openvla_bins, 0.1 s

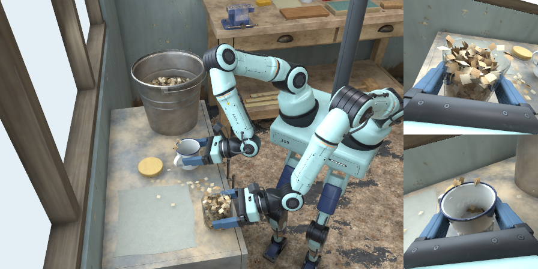R -45 65 1299, -94 13 33, 18 -64 75, 81. L 45 229 1095, -95 22 21, 2 -65 76, 90. Camera 1748, -3 -76 -64

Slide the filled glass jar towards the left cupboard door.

128 129 129 128 128 128 194 128 128 129 129 127 130 219
